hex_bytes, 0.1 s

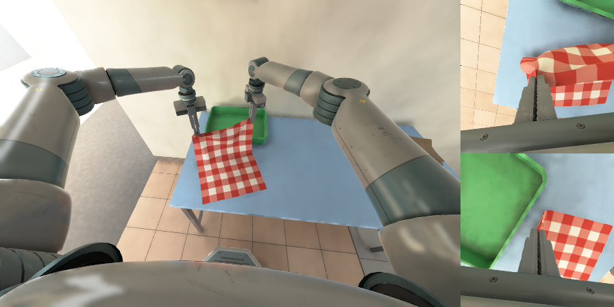R 114 536 640, 0 100 0, 32 0 -95, 2. L -164 537 545, 5 99 -13, 94 -1 33, 2. Base. Head 5 52. Camera 779, 0 79 61, 100 0 0

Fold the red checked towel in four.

800800800800800800FFF800800800800800800FFF800800800800800
